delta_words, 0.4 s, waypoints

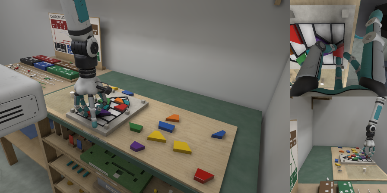R -194 376 611, 0 100 0, -100 0 -6, 28, tips 0 -22 146, 104 -33 137, 13 18 147, -14 18 147, -106 -34 136. Base. Camera 438, 2 44 90, 100 -5 0

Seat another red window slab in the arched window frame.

R down 11 close 4t500502499i504499496m499499499r501499499l496499496 B500500500
